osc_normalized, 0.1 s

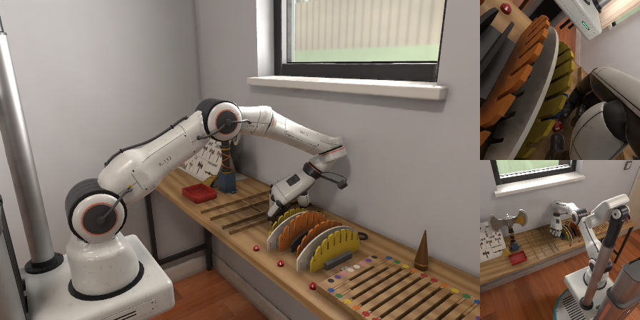R 644 34 1, 6 25 -97, -97 26 0, 14, tips 24 42 155, 24 91 156, 9 62 106, -14 57 94, -30 56 85. Base. Camera -50 -785 555, 51 81 -29, 84 -55 -4

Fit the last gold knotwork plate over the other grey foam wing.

[0.000, 0.000, 0.000, 0.000, 0.000, 0.000, 0.83, 0.001, 0.021, 0.001, 0.001, -0.016, 0.000, 0.000, 0.000, 0.000, 0.000, 0.000, 0.000, 0.000, 0.000, 0.000, 0.000, 0.000, 0.000]
